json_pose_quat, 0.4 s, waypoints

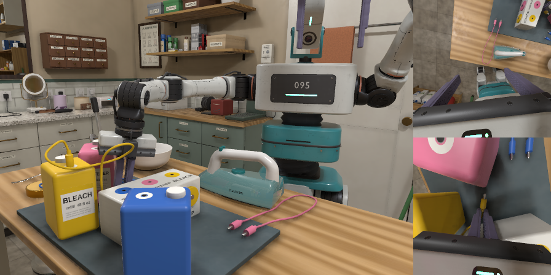R 628 -378 916, 7 -14 -99, -69 71 -15, 7. L 366 72 1297, 0 0 -100, 0 -100 0, 128. Base. Camera 1211 70 1224, -91 -35 -21, -36 93 1
{"right": {"position": [0.628, -0.378, 0.916], "rotation": [0.009, -0.375, 0.924, -0.078], "gripper": 0.007}, "left": {"position": [0.366, 0.072, 1.297], "rotation": [0.000, 1.000, 0.001, 0.000], "gripper": 0.128}, "base": [0.000, 0.000, 0.000]}

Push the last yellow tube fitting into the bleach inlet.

{"right": {"position": [0.593, -0.368, 0.919], "rotation": [-0.022, -0.150, 0.988, -0.021], "gripper": 0.000}}
